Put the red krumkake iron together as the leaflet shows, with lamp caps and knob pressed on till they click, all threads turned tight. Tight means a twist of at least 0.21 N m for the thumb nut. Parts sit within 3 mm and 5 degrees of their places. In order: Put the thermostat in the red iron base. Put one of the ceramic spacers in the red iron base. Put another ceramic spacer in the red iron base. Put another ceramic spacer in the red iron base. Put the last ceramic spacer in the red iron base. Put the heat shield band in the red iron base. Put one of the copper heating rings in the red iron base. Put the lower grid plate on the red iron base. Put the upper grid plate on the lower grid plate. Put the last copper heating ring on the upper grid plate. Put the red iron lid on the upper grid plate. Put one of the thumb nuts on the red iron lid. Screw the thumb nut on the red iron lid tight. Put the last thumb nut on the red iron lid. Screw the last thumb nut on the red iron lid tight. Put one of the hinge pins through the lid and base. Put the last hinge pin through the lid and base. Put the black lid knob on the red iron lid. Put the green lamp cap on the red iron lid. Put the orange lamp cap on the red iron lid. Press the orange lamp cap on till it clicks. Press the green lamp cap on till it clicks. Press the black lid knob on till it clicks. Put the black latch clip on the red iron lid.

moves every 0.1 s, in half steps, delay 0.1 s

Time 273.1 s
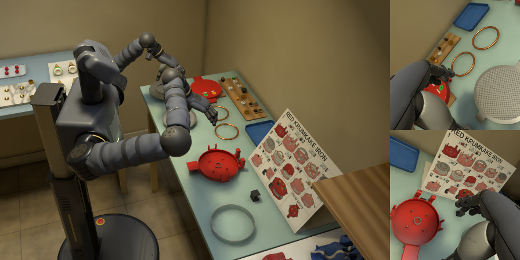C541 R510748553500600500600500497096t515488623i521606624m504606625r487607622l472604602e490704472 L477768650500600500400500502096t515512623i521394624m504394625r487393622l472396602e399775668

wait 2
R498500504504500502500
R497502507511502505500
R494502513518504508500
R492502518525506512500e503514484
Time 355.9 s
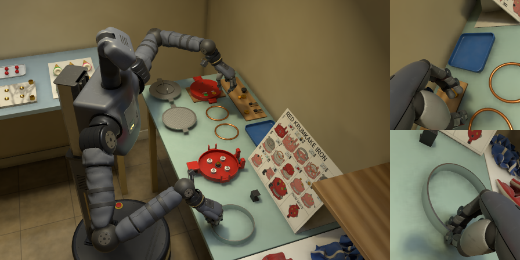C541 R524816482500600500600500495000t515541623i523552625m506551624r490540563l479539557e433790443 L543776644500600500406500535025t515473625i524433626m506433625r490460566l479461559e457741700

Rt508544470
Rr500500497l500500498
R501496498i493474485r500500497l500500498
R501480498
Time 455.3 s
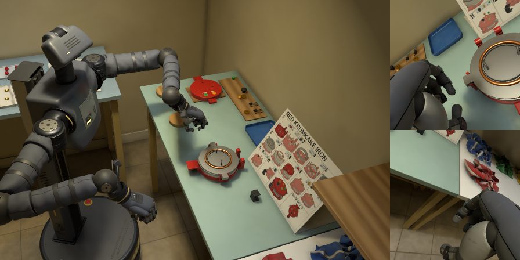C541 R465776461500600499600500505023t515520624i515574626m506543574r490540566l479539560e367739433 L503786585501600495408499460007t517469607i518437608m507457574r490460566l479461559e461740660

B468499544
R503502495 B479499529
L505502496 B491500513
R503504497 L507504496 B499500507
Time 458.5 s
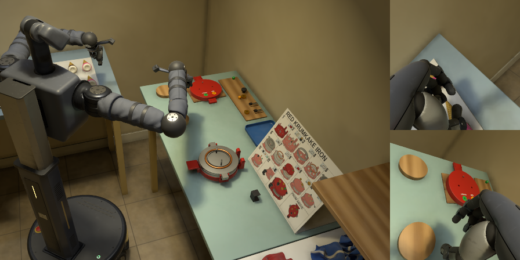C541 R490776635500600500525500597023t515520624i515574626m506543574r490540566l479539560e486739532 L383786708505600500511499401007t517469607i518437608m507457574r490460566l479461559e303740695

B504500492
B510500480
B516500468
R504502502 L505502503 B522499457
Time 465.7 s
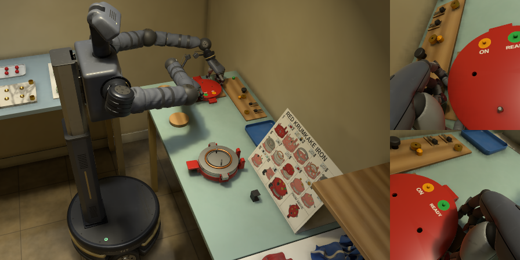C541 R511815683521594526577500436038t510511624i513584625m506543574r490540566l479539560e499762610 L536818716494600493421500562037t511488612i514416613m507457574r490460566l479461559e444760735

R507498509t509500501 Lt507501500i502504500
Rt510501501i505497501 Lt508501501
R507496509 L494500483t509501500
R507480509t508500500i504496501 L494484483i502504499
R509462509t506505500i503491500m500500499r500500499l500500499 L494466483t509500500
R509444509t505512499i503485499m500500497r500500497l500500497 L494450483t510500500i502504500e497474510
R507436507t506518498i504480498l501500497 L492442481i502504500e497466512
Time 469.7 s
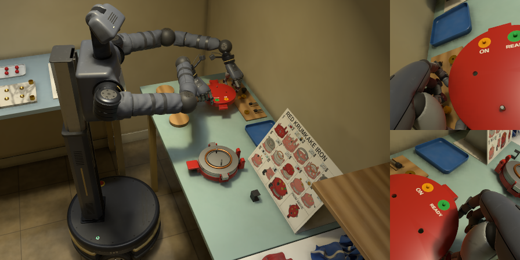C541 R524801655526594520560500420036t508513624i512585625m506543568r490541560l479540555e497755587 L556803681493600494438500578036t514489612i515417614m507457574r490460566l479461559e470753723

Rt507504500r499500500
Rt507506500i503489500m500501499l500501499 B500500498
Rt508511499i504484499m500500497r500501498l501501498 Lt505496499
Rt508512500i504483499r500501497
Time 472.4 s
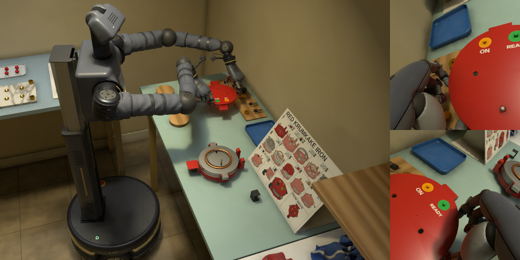C541 R524801654526594519559500419037t508513624i512585625m506544570r490541562l478539557e497755586 L556803680493600494438500579037t514489612i515418613m507457574r490460566l479461559e471753723

R509458507t507503501i503493501e506464499 L490462483
R509442507t507504501i503492501m500500499r500500499l500501499e508438501 L490446483
R507436507t507504500m500500498r500500498e506428503 L488440484
R507444507t507507500i503489500m500500497l501501498e504440499 L488446484i504509500
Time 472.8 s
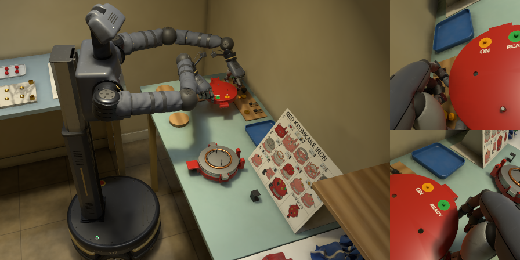C541 R524794654527594519559500419036t508513624i512585625m506544570r490541562l478539557e498749586 L557796680493600494438500579037t514489612i515418613m507457574r490460566l479461559e471750723

R509460507t507510499i503486499m500500497r500500497l501501498 L488462484
R509476507i503485499m500500497l501501498 L490480483
Rt507508500i503487500m500500497r500501497l500500498
Rt507506500i503490500m500500497l500500498 Lt507495499i504508499
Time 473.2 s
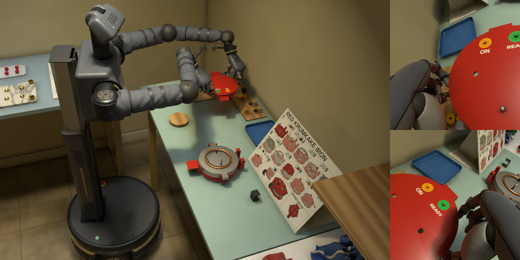C541 R524786654527594519559500419035t508514624i513584625m506544566r490541559l479541554e498741586 L556788680493600494438500579036t513489612i515418614m507457574r490460566l479461559e472746724

Rt507504500i503492500m500501499
Rt507502501i503493500m500500501r499500500l501500500 B500500501
Rt507501501i503494500m500500503r499500502l500500502 Li504508498 B496500507
Rt507501501m500499504r500499503l500499503 L490500483 B488500519
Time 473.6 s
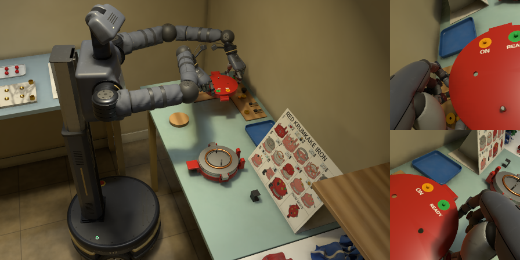C541 R524785654526594520559500419036t508513624i512585625m506544565r490542558l479541552e498741586 L556788680493600494438500579036t514489612i515418614m507457574r490460566l479461559e472746724

Ri503494501m500499504r500499503 L486498486 B479499533
Rt507503500i503493500 L481494488 B471499547
R499492512t507504500i503492500r500500501 B464498557
Rt507507500i503489500m500501498r500501499l501501499 L485496485 B458498565
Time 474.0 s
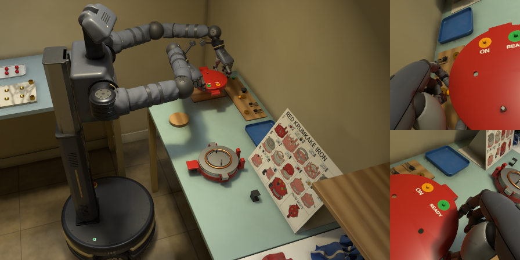C541 R509786667524595522568500426036t508513624i512585625m506543569r490541561l478540555e492741594 L539788696493600494430500571036t514489613i515418613m507457574r490460566l479461559e454746729

Rt507506500m500500497r500501498l501501498 L488498484 B454497570
R506496506t507504501i503491501m500500497 B452497574
Rt508503501i503493501m500500499 B452497575
R505496509t508502501i503494500m500500501r500500501l500500501 Li504507499 B453497573
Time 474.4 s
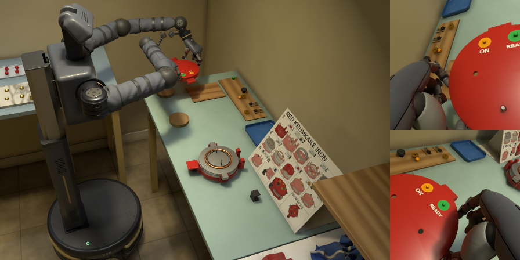C541 R476786686519594527582500443036t507513624i512585625m506543566r490542559l479541554e475741611 L498788720495600492416500555037t514489613i515418613m507457574r490460566l479461559e409746734

Rt508504500i503492500 B456497569
Rt508508500i503487500 Lt506494499 B460497563
Rt508509500m500501498r500501498l500500498 B466498553
Rt508507500i503488500m500500497 B473499540
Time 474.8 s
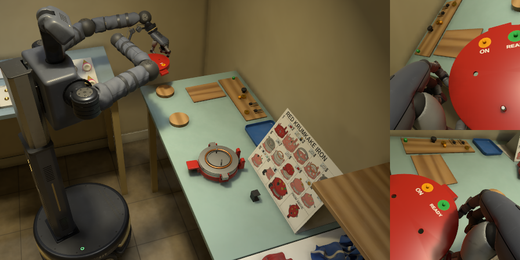C541 R441785697513594530592500461035t508514624i512584625m506544568r490542560l478541555e455741624 L456788735497600491407500536036t514489613i515418613m507457574r490460566l479461559e365746730

R509498508t508505501i503490500m500500497r500501497 L507502479 B482499527
Ri503491500m500500499 L510502478 B490499516
R513500511r499500500 L511502478 B497499503
Lt506494499 B500499490
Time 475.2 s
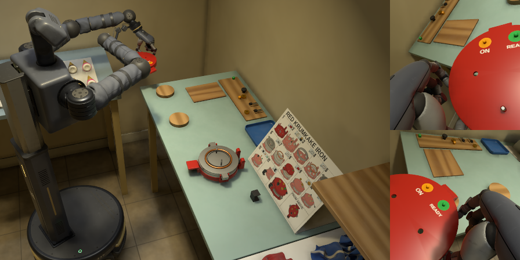C541 R428785698511594531594500467036t508513624i512584625m506544565r490543557l478541552e446741627 L440788737497600491405500530036t514489613i515418613m507457574r490460566l479461559e346746725

Ri503490500 B501499478
Rt507507500i503489500 L504500478 B500499467
R506494507m500501499r500500499l500501499 B500499456
B500499446
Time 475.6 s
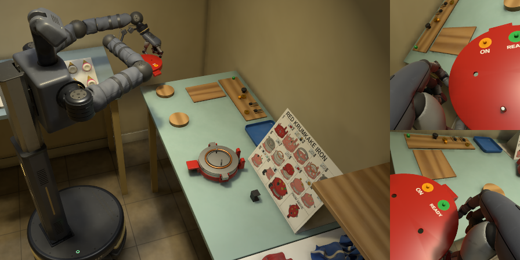C541 R437786692513594530592500460036t508514624i512585625m506544565r489542558l478541552e448741621 L452788730497600491407500537036t513489612i515418613m507457574r490460566l479461559e354746725

R508496507 L502500477 B500499438
L501500477 B500499431
Rt507505500i503490500 B500499426
Rl501500501 B500499423
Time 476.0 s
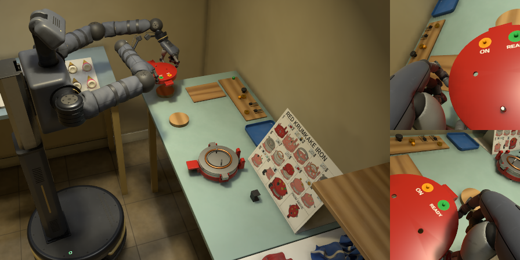C541 R457786669519594526581500441036t508514624i512585625m506545564r490542557l478542551e452741596 L480788703495600492417500556036t513489612i515418613m507457574r490460566l479461559e386747719

Ri503491500m500499501r500500501 Li504506499 B499499421
B499499421
Rt507505500 B500499422
B500499426
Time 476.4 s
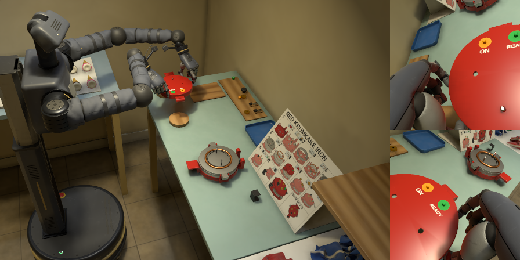C541 R470785645524594522567500425036t508514624i512585625m506544565r490542558l478542552e451741578 L500788673493600494431500572036t513489612i515418613m507457574r490460566l479461559e408746710

Rt507504500m500500501l500499501 B499499432
B499499439
Ri503491500r500500501 Li504507499 B499499447
Lt507494499 B499499457
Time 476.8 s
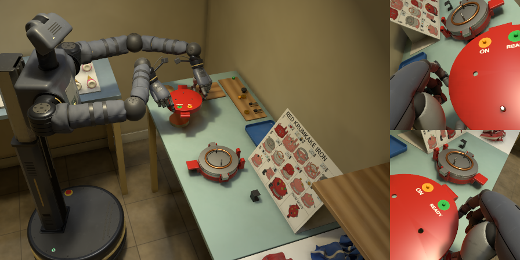C541 R478785619528594517551500414036t508514623i512585625m506544566r490542558l478541553e446741556 L513788641492600495447500585036t513489612i515418613m507457574r490460566l479461559e431746695

Rm500500501 L486500487 B499499467
R509498510t507503501i503492500 L486500489 B500499478
Rr500499501 B500499490
R509496509t507502501i503493500m500500501l501500501 L486498490 B505499497
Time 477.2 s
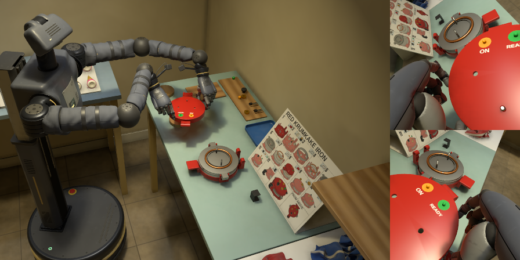C541 R480786607530594514543500410036t508513624i512585625m506544566r490542559l478541553e442741546 L517788626492600496454500589036t513489612i515418613m507457574r490460566l479461559e441746686

B516499497
Rt508503500i503492500 B530499496
Rt507504500 B542499498
L496508484 B551500497
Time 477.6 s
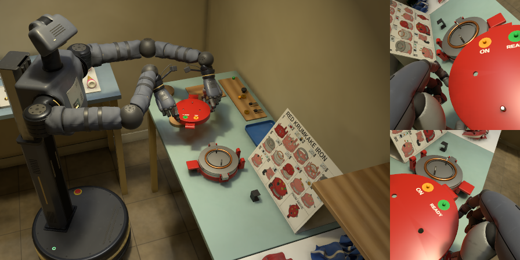C541 R488785603531594513540500408036t508513624i512585625m506544567r490541560l479541554e447741543 L525787620492600496457500590036t513489612i515418613m507457574r490460566l479461559e451746682

Rt507503501 B557500495
Rt507502501i503493501 B559500493
Ri503494501m500500501r500500501 B557500491
Ri503493500l500499501 B551501492
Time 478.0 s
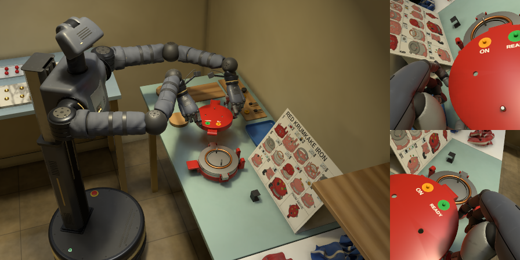C541 R517786593531594512536500407036t508513624i512585625m506544567r490541560l479541554e474741534 L555788609491600496461500592036t514489612i515418613m507457574r490460566l479461559e484746674

Rt507505500i503490500 B543501494
Rt508510500i504485500m500500499r500500499l500500499 B532501495
Rt507509500i503487500m500500497r500501497l501501498 B519501497
Rt507507500i503489500
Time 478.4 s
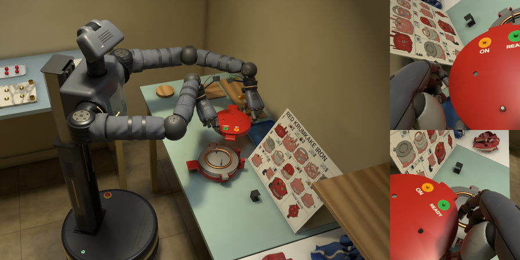C541 R531786588530595511534500406035t508514624i512584625m506544567r490541560l478540554e485741531 L569789604491600497463500593036t514489612i515418613m507457574r490460566l479461559e498746670

Rt507504500i503491500m500500497l500501498
Rt507503500i503492500m500500499
R509496505m500500501l500500501
Ri503493500m500500502r500500501
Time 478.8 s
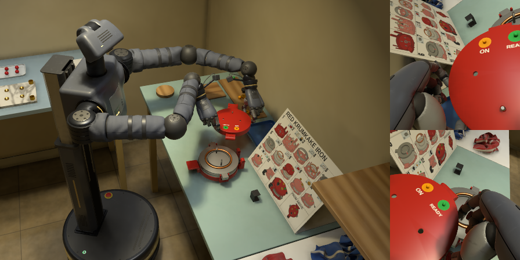C541 R530785589531594511534500406036t508513624i512585625m506544564r490542558l478541552e487741531 L568788604492600497463500593036t514489612i515418613m507457574r490460566l479461559e500746670

Rt508502501m500500502r500499502
Ri503494501m500500502r500499502l501499502
Rm500500502r500499502
Ri503493500m500500502
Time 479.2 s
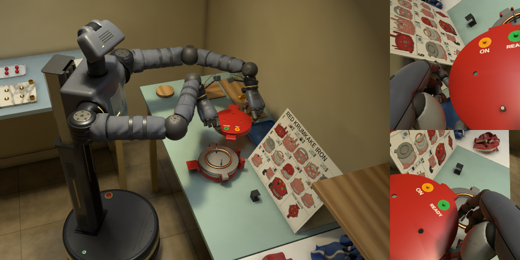C541 R531785588531594511534500406036t508513624i512585625m506544567r490541560l479540555e487741530 L569788604491600497463500593036t514489612i515418613m507457574r490460566l479461559e500746670

Rt507506500i503489500 Lt507494500
R512498501501496497500t508511499i504484499m500500499r500501499l500501499 L485500487499502503500 B500500500
R509498496501492497500t508512499i504484499m500500497r500501497l500501498 L481500487499498503500
R508496490503486497500t507508500i503487500 L476500486501494502500
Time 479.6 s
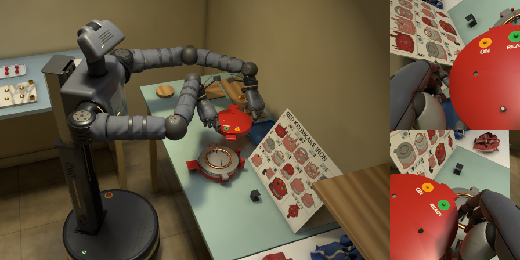C541 R531786588530595511535500407035t508515624i513584625m506544567r490542560l478541554e487741529 L569788603491600496461500592036t513489613i515418613m507457574r490460566l479461559e500747670

R508498483503482497500t507505500i503490500m500500497r500501497l500501498 L474502485500490500500
R509498481503480497500t507503500i503492500m500501498 L473502484498488501500
R509498481503478497500t508502500i503493500m500501500r499500500 L473502484499486503500
R507498482501478497500t508501501m500500502r500499502l501499501 L471502484499486503500
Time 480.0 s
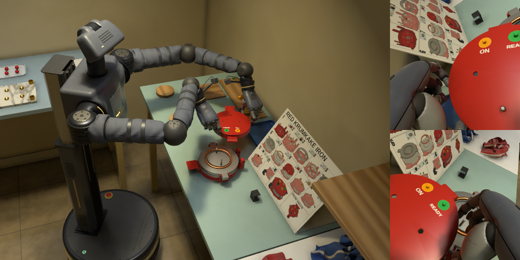C541 R531786583529594516546500411036t508514623i512585625m506545564r490543557l478542552e487740520 L566789603492600495450500587036t514489613i515418613m507457574r490460566l479461559e498746675

R507500482501478497500i503494501m500499503r500499503l501499502 L470500483498486501500
R507498482503478497500t507501501i502495501m500499504r500499503l501499503 L470500483498486501500
R507498482504476498500t507501501r500499503l500499503 L470502483500484500500
R507498482504476498500t508504500i503492500 L471502480500484500500t507494499
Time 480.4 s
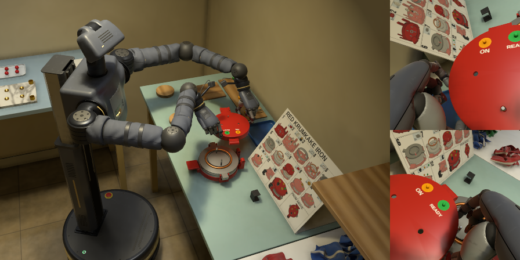C541 R531786578527594519557500418036t508513624i512585625m506544568r490541560l479540555e486740513 L563789603492600494440500580036t514489613i515418613m507457574r490460566l479461559e496746678

R508498483503478497500t507509500i503487500m500500499r500500499l501500500 L471500480498486501500
R509498485503478497500t508513499i504482499m500500497r500501497l501501498e490492463 L472500482498486501500
R507498486502478499500t507511500i503485499e488492459 L469500481498484501500
R507498486502476499500t507508500i503488499m500500497r500501497l500500498e487496462 L469500479498484501500
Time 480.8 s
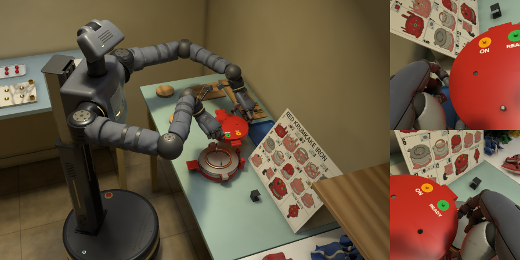C541 R531787573525594523568500427035t508514624i513583625m506544567r490541560l479540554e484740504 L560790602494600493430500571036t514489613i515418613m507457574r490460566l479461559e494745682

R508500488504476498500t507505501i503491500m500501497l500500498e487500462 L470500478499484503500
R508498488503476497500t507503500i503493500m500501499e485500461 L471500478499484503500
R506498489503478497500t507502500i502494500m500500501l500501500e486500464 L470500478498484501500
R505500491502478499500t507502500i502495500m500499503r500500502l500500502e484502465 L470502478500484500500
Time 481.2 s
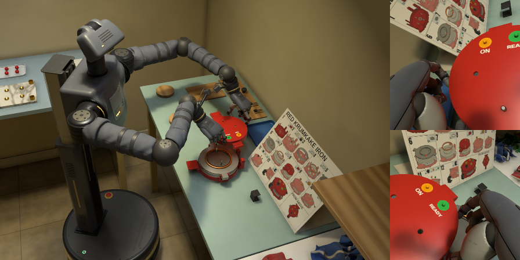C541 R532788568521594526578500437036t508513624i513584625m506545564r490542558l479541552e480739495 L556790601494600492420500560036t514489613i515418613m507457574r490460566l479461559e492744684

R507498492504476498500t507501501m500499503r500499503e485500467 L472498477500486500500
R507498490504476498500i502495501m500500503r500499503l501499503e482502464 L470502478498486501500
R505496491504476498500i502496501m500500503r500499503e484500470 L472500476498484501500t506493499i503506500
R506498493502476499500i503495500m500500503l501499502e484500474 L470500476500484500500
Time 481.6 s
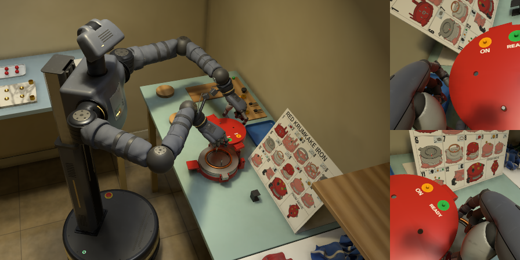C541 R532788563516594529587500450037t508513624i512585625m506544569r490541561l479540555e475739485 L552791599495600492412500547036t514489613i516418613m507457574r490460566l479461559e492743685

R506498493502476499500t507506500i503491500m500500501e484500474 L472498476499484498500e506494493
R505498496504476498500t507511499i503486499m500500498r500501499l500500499e484504474 L472500477498484501500
R505496496503478497500t507512499i503484499m500500497r500500497l500500498 L473498475498484501500t505494499
R505500496503478497500t507508500i503487500m500500497 L472498476498484501500i502506499
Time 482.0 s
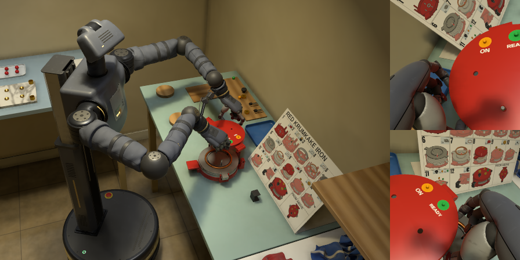C541 R534788559513594531593500463034t508515624i513584625m506544568r490541561l479540555e471740479 L548791598497600491406500534036t514488613i515418614m507457574r490460566l479461559e492742684

R503500497504476498500t507505500i503490500m500500497r500500497l500501498 L472500476498484501500
R504498498502476499500t507503500i503492500l500501498 L473500475500484500500
R504498498502476499500t507502500i503494500r499501499 L473500475500484500500
R504500498504476498500t507502500m500500501r500501501l500500501 L473498475498484501500
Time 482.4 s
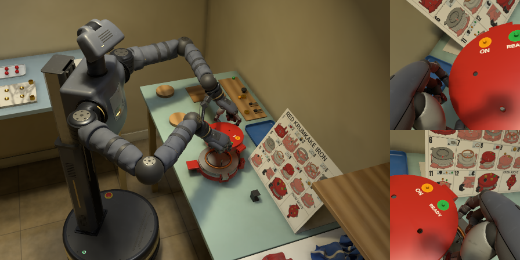C541 R535789555508594532597500476036t509513623i513584625m506544565r490541558l478540553e468740474 L543792596498600491402500520036t513488612i515418613m507457574r490460566l479461559e494743682

R504500498504476498500t507501501i503495500m500500503r500500502 L473498475497484499500
R502498499502476499500m500500504r500499503l501500502 L475498474499484498500i503506499
R502498499503476501500t506501501i502496501l501499502 L475498474500484500500
R503498501504476500500m500500503r500500502l501499502 L475498474500484500500t507494499
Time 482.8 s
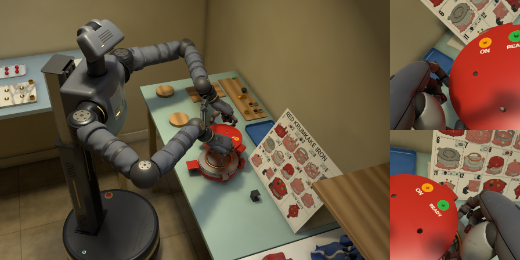C541 R536789552504594533599500489036t509512624i513584625m506544569r490541561l479540555e465741471 L539792593500600490400501508036t513488612i515418613m507457574r490460566l479461559e495743680

R503498501504478498500r500500502l500499502 L475498474498484501500
R501498502502478499500t506504500i503492500l500500501e495494494 L475500474498484501500
R502500504502476499500t506509500i503488499m500500499r500500499l500501499 L477498473499482498500
R502500504503476501500t507514499i504482498m500500497r500500497l501501498 L477498473499482498500
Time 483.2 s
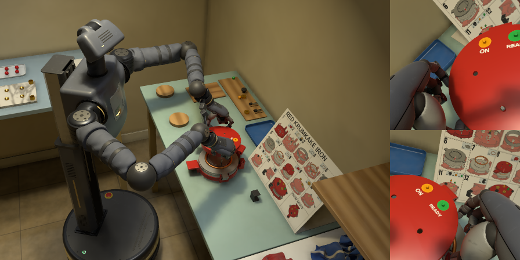C541 R537790549499594534600500503036t509513624i513584625m506544571r490541563l479539557e463740469 L534793590501600490400500494036t513488612i515418613m507457574r490460566l479461559e497744675

R500500504503478501500t506511499i503486499l501501498 L479498472500484500500
R498500505504478500500t506508500i503490500m500500497r500500497l500501498 L479498472500484500500e517496464
R498500505504476498500t507505500i503493500m500500497r500501497l500500498 L479496472497482499500e516498458
R498500505502476499500t506503500i502494500l500501498 L481496471497482499500e515502456
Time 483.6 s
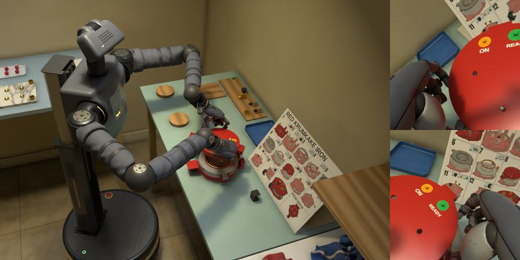C541 R538790547494594534599500517035t509514624i513583625m506544567r490541559l479541554e461741467 L530794587502600491402500481036t513488612i515418613m507457574r490460566l479461559e500745669

R499500507503476501500t506502500i502495500r500501500l500500499 L481498471500482500500t507495499e515504456
R499500507503476501500t506501501m500500501r500500502l500500501 L481498473500482500500e515498454
R497502508503476501500i502495501m500500503l500499502 L481498473499482498500e513494457
R497502508503478501500t506501501i502496501m500500504r500499503l501499503 L483496472499482498500i503505499e513486455
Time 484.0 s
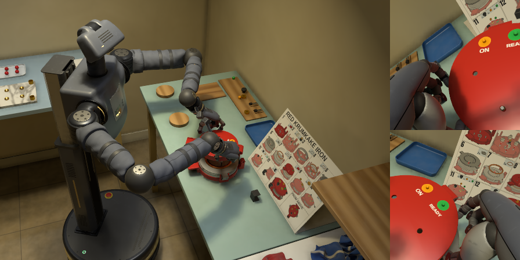C541 R539791544490594532595500531036t509513624i513584625m506544566r490542559l478541553e461742467 L526794584503600491406500467036t514488612i515418613m507457574r490460566l479461559e503745661

R497500508503478501500t506500500 L482496471497482499500e512474453
R495500509503476501500t506504500i503493500m500500502r500499502l500500502 L482498471497482499500t507495500e511468451
R493502510503476501500t506508500i503488499m500500499r499500500l500501500e505510506 L483498472500482500500e508470450
R495502509501476502500t507513499i504483498m500500497r499501498l500501498 L485496472500482500500e507470447
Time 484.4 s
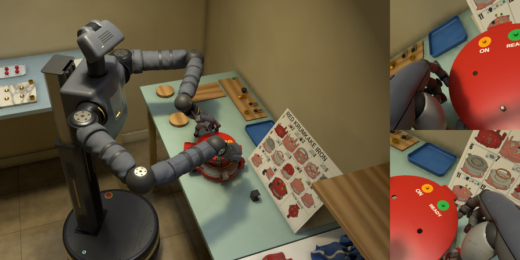C541 R540791543485594531590499544036t509513624i513584625m506544570r490541562l479540556e462744468 L521795579505600491411500454036t514489612i515418613m507457574r490460566l479461559e505741653

R493504510501476502500t506510499i503487499r500500497 L487498471499482498500e505472447
R494502511503476501500t506507500i503491500m500500497r500501497l500501498 L488498473499482498500e503468453
R492504512503476501500t506504500i503493500m500500497r500501497l500501498 L488498473499480498500i503505500e500466447
R491504510501478502500t506502500i503494500m500501499r500501499l500500499 L487496471497480499500e499468448
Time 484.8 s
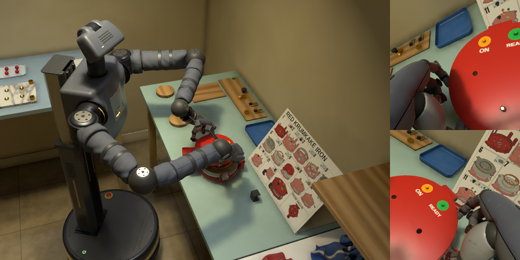C541 R541791541482594529583499556034t509514624i513583625m506544566r490541559l478541554e463746470 L517795575506600493418501442036t514489613i515418613m507457574r490460566l479461559e506736643

R491508510501478502500t506501501i503495501m500500501l501499500 L487500471497482499500e498482452
R491516510501480502500t506501501m500500503r500500502l501499502 L491510475499484498500i503504500e498496457
R490526513501486502500t506501501i502496501m500500503r500499503l501499502 L499522483499490498500
R490528513m500500503r500499503l500499502 L504524489t506494499
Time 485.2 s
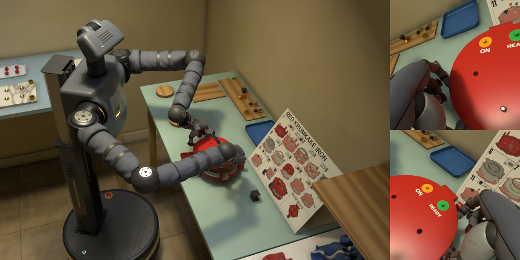C541 R541794540479594526575499566036t509513624i513584625m506544567r490542559l479541554e465748472 L513797571507600493426501433036t514489613i516418613m507457574r490460566l479461559e506732634

R489518514502494504500m500500503r500499503l500499502 L507512492
Rt506506500i503491500m500500501r500500501l500500501
Rt506508500i503488499m500500497r500501498l500501498 Li502504499
Rm500500497r500500497l501501498
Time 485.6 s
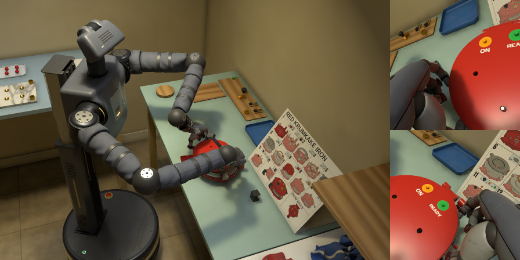C541 R541797540478594526575500567035t509514624i513583625m506544569r490541561l478540556e466751473 L513801571507600493427501432036t514489612i516418614m507457574r490460566l479461559e506734633

R497500517t506505500i503491500m500500497r500500497l501501498 L515492495500500500500
R512498521502496505500t506503500i503493500m500501498r500501498l500501498 L531488501499500503500
R522498525503496507500t506502500i503495500l500500499 L542486505500500504500i502504500
R518504525t506501500m500500501r500500501l500499501 L537494505
